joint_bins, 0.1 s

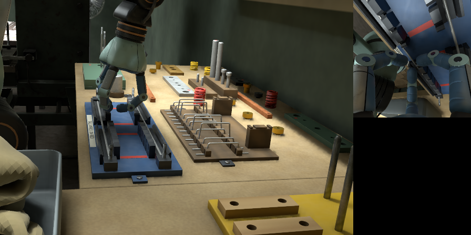R joints -23 -24 127 -1 76 84, 214 84 54, -22 -1 -98, 47 -88 -9, 17, tips 0 -16 133, 14 8 133, -14 8 132. Torso joints 21. Base. Camera 131 -752 304, 25 92 -30, 97 -24 7

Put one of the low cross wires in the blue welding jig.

128 127 121 125 126 140 30 128 128 128 128 128 128 128 128 128 128 128 128 128
